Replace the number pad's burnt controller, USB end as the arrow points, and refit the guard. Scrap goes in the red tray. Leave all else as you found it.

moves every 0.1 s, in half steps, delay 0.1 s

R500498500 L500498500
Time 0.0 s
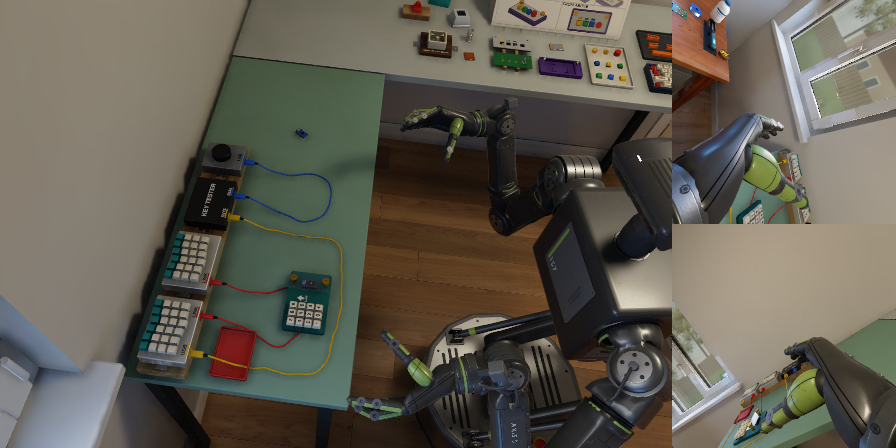C557 R566739464439508422424466556096t515488623i521606624m504606625r487607622l472604602e636812462 L528724323411496546544466583096t515512623i521394624m504394625r487393622l472396602e601775278

Lt507496501i500497499m500499500
Lt537474501i501491496m500491499r500496499
Lt558443487i503475486m500478495r499487495l497496497
Lt551418467i505470479m500461483r497472485l494491493
Lt511411453i505470475m500464479r496469480l490484486
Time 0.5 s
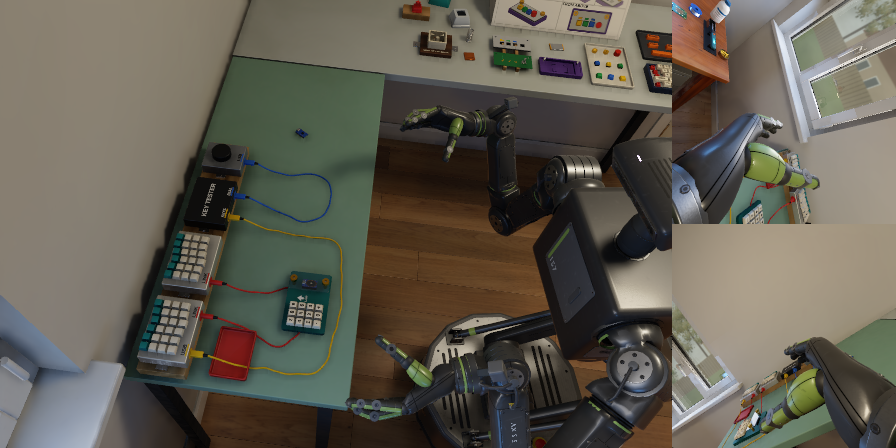C557 R565739464439508422424466556096t515488623i521606624m504606625r487607622l472604602e636812462 L527724323411496546544466583090t551489624i522385620m504384624r487388620l471395602e601775278

Lt486438463i503484485l491484485
Lt479468482i501495495m500491491r498491492l494492492
Li501498498m501499499
Lt494502506i501508507m501530520r500513510l499501500
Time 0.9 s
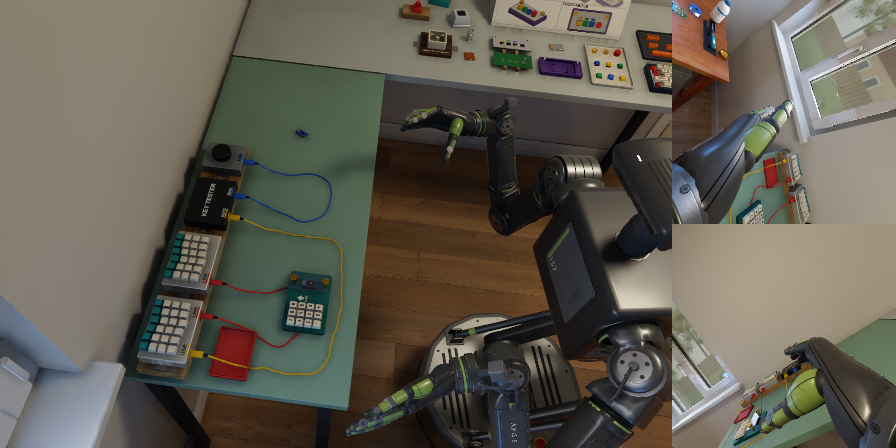C557 R565739464439508422424466556096t515488623i521606624m504606625r487607622l472604602e636812462 L527724323411496546544466583033t563401577i526359601m504348604r483358601l462381590e601775278

Lt490511513i502518514m501585516r503561520l502525513
Lt483517516i502527518m501607475r506598492l511566504
Lt477516511m501578444r506587450l516577471
Lt482512505i501513506r503544439l512551450
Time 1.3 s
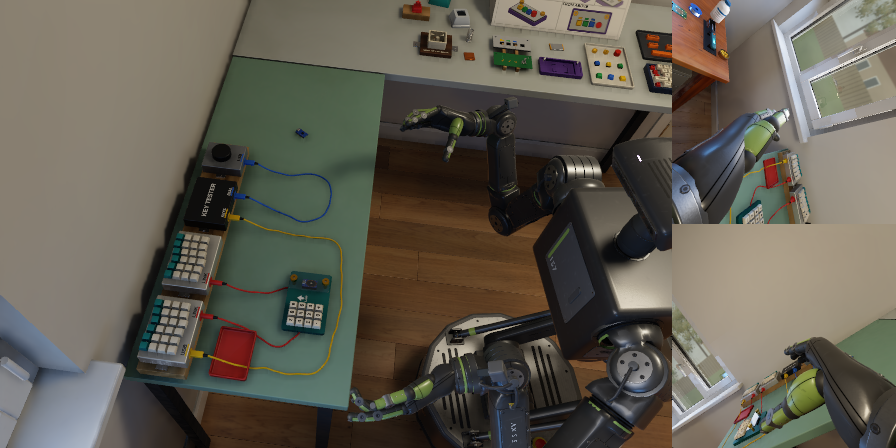C557 R565739464439508422424466556096t515488623i521606624m504606625r487607622l472604602e636812462 L527724323411496546544466583000t547412591i529381617m505449605r488440611l470430605e601775278

Lt491507502i500506503r501507462l507516461
Lt497503500m500500493l503500486
Lt500502501m500499495l501499497
Lm500499496r500500499l501500498
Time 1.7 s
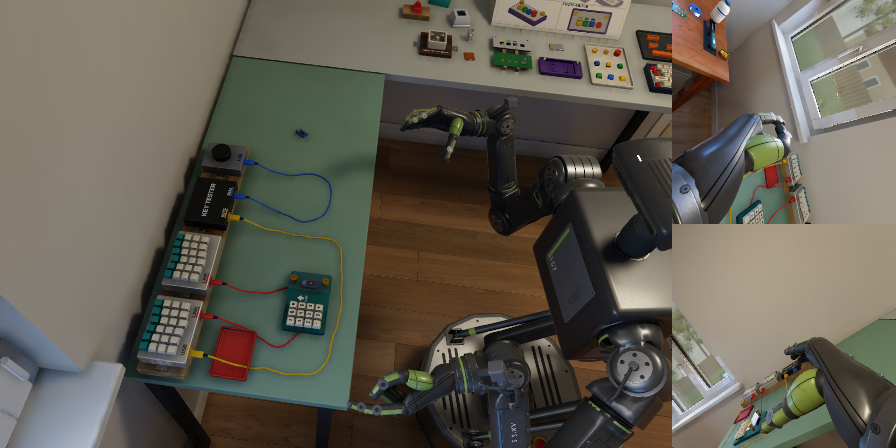C557 R566739464439508422424466556096t515488623i521606624m504606625r487607622l472604602e636812462 L527724323411496546544466583000t533420594i529390622m506461567r490462559l478464558e601775278

Ri501500500r500489501l500498501 Ll500500498
Ri502500500m501500500r500458494l502476507 Lt500501500l500500498
Rm502500500r502436467l506446496
Rm502500500r503449447l507439468
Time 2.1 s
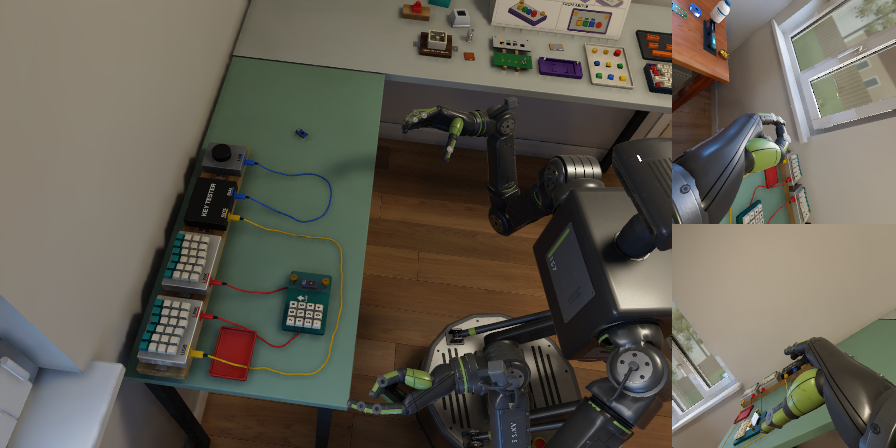C557 R565739464439508422424466556096t515488623i522605624m504606625r487578620l473590608e636812462 L527724323411496546544466583000t533422595i529391622m506460564r490462559l478463556e601775278

Ri501500500r502476456l504462454 Ll500499499
Rl502488463
Rl500500483
Rr500501495l501500494
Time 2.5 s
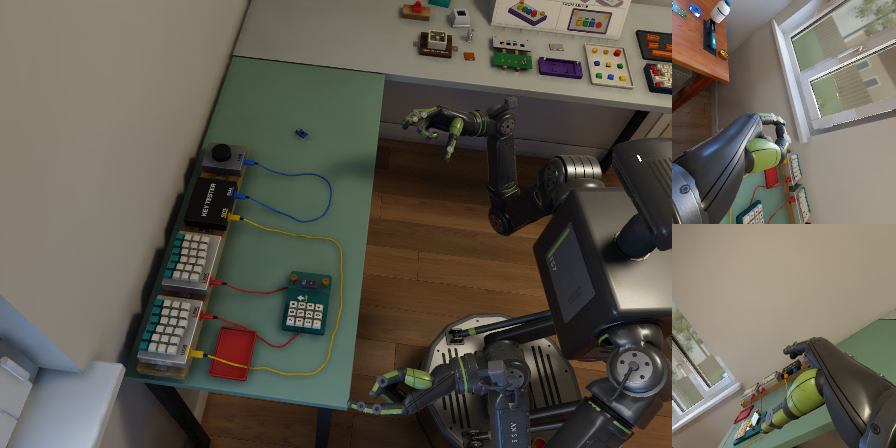C557 R566739464439508422424466556096t515488623i524605624m506606625r490540571l478539565e636812462 L527724323411496546544466583000t533422594i529391622m506460564r490462559l478462555e601775278

R501494498r500500498 L501494498
R501482498r500500498e500484500 L501484498e500484500
R500468500r500500498e502468497 L500468500e503468500
R500456500r500500498e500456500 L502454501e500456500
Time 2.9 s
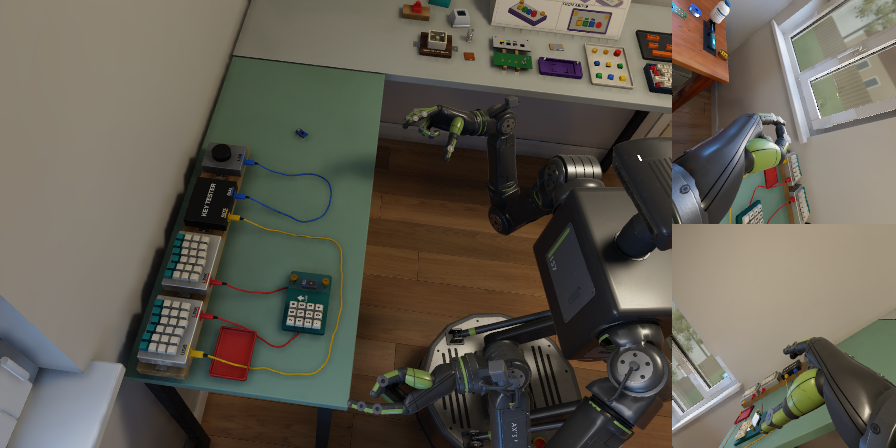C557 R566737464439508422424466556096t515488623i524605624m506606625r490540568l479539560e636811463 L527722323411496546544466583000t533422594i529391622m506460564r490462559l478462555e600774278

R500448500e496454509 L502446501e493452503
R503446500e495454511 L500448500e493454503
R503454500e499458502 L501456498e500458500
R500458500e501460498 L501458498e501460498
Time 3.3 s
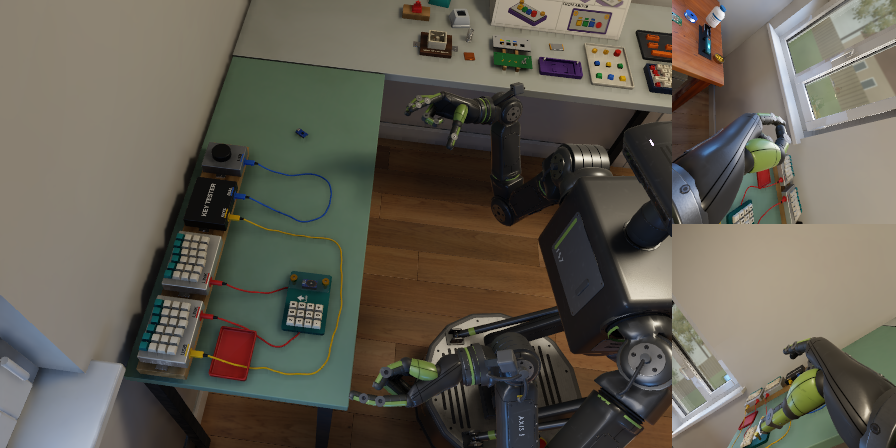C557 R566726464439509422424466556096t515488623i524605624m506606625r490540566l479539559e635801464 L527711324411496546544466583000t533422594i529391622m506460564r490462559l478462555e599763279

R500460500e502460497 L501460498e503460500
R501460498e501460498 L501458498e500460500
R503460500e501460498 L503458500e500460500
R502462501e501462496 L502460501e503462500
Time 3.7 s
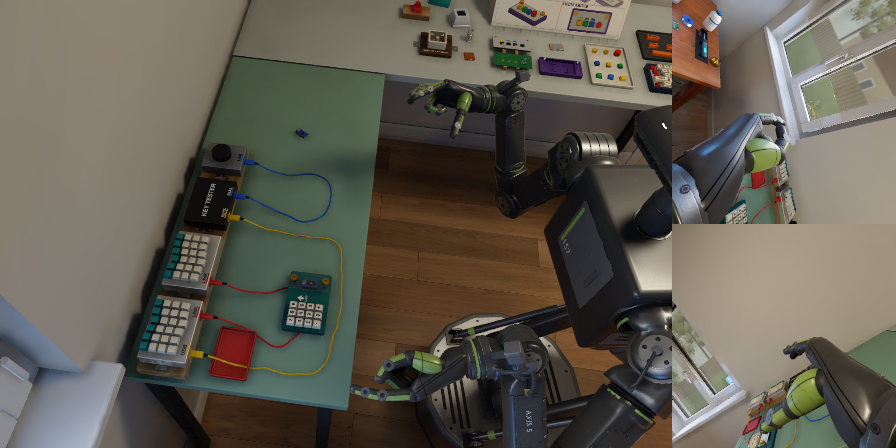C557 R565718464439509422424466556096t515488623i524605624m506606625r490540566l479539559e635792464 L527703323411496546544466583000t533422594i529391622m506460564r490462559l478462555e600755279

R502470501e506464485 L502470501e510466497
R501484498e507480487
hold
hold
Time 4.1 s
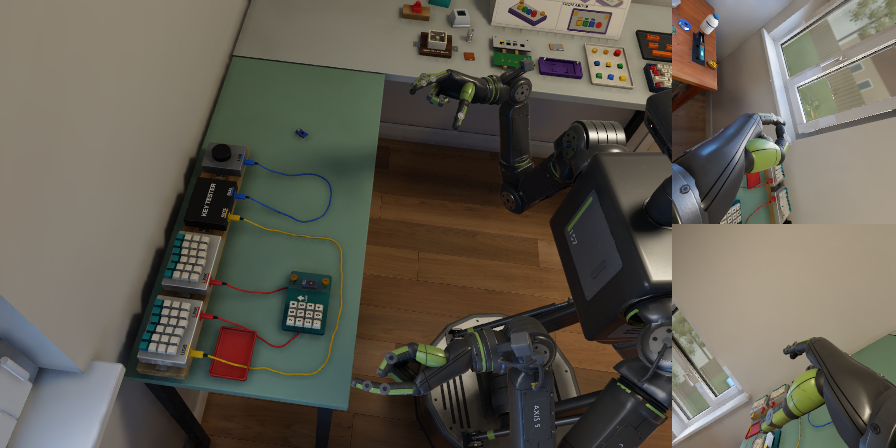C557 R565712464439509422424466556096t515488623i524605624m506606625r490540566l479539559e636784462 L527697323411496546544466583000t533422594i529391622m506460564r490462559l478462555e601748278

hold
hold
hold
B503504498
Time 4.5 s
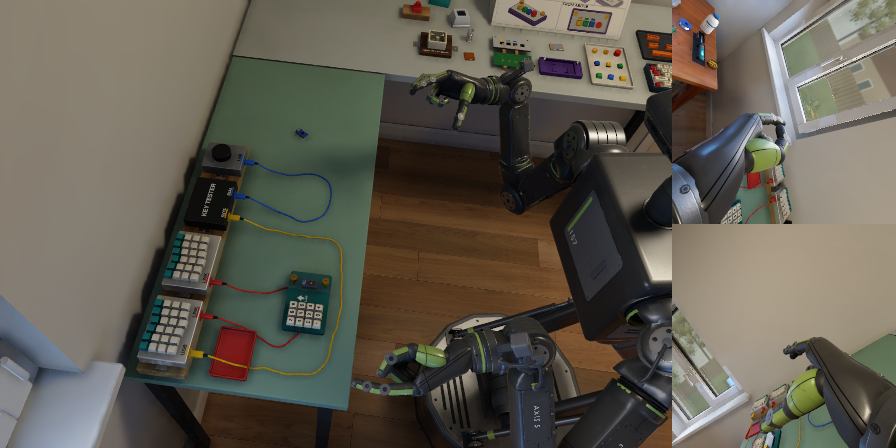C557 R565712464439508422424466556096t515488623i524605624m506606625r490540566l479539559e636785462 L527697323411496546544466583000t533422594i529391622m506460564r490462559l478462555e601748278

B510511494
B520520490
L493502490 B528529486
B535536482
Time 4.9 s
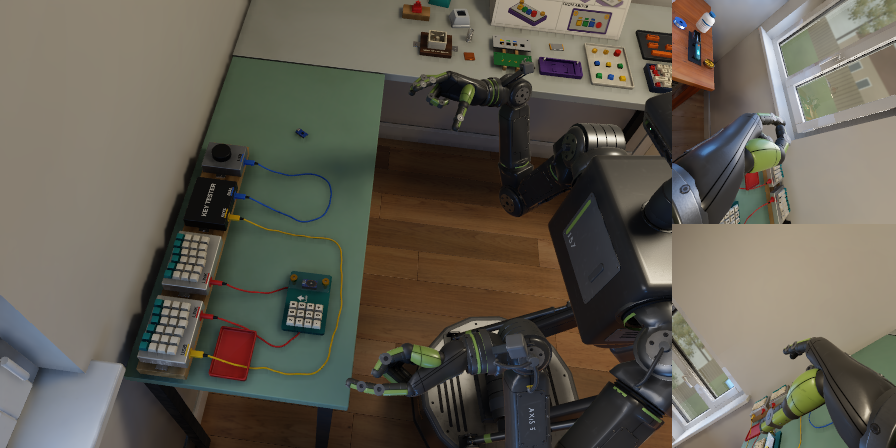C557 R563712461437508423426466557096t515488623i524605624m506606625r490540566l479539559e631785454 L522696321412496548546467582000t533422594i529391622m506460564r490462559l478462555e591748272

B540541479
B543544478
B544545477
B544545477
